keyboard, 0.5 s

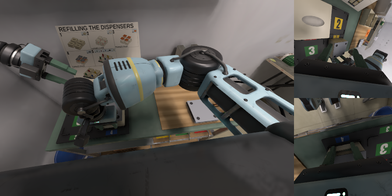R -160 401 139, 0 100 0, -99 0 -14, 47. L -304 269 288, 70 71 9, 70 -70 9, 65. Base. Head -8 55. Camera 1301, 0 82 57, 100 0 0

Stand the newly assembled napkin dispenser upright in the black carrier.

R> d30 r54 w28 k3 j21 x16
